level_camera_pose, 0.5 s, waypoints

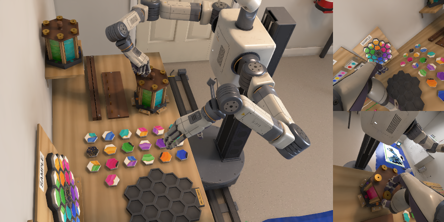R -10 1034 1159, 1 100 0, 95 -1 -31, 22, tips 15 28 124, 23 64 125, 7 65 125, -10 40 66, -22 39 59. L 155 890 687, 0 100 0, 98 0 21, 96, tips 15 12 123, 21 -106 124, 4 -106 125, -13 -107 122, -28 -104 102. Base. Camera 1197, 8 74 67, 99 -11 0
R498759540501600500595499469022t500500500i500500500m500500500r500500500l500500500 L539722422500600500598500521096t500500500i500500500m500500500r500500500l500500500 B500500500

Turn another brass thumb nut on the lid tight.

R497759540500600500545500411004t501510497i500497499m499496498r500500497l501501497
